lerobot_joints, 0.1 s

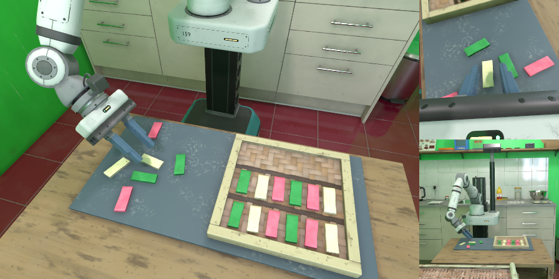R joints 10 53 90 -122 -57 47, 666 54 833, 9 71 -70, 99 -15 -2, 33. Torso joints 485. Camera 955 308 1242, -64 -23 -73, -31 95 -2
{"j1.pos": 10.0, "j2.pos": 53.3, "j3.pos": 90.1, "j4.pos": -122.0, "j5.pos": -57.0, "j6.pos": 46.9, "grip.pos": 30, "t1.pos": 485.1}

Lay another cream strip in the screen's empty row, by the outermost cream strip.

{"j1.pos": 9.7, "j2.pos": 53.9, "j3.pos": 90.1, "j4.pos": -121.5, "j5.pos": -56.5, "j6.pos": 46.4, "grip.pos": 30, "t1.pos": 485.0}
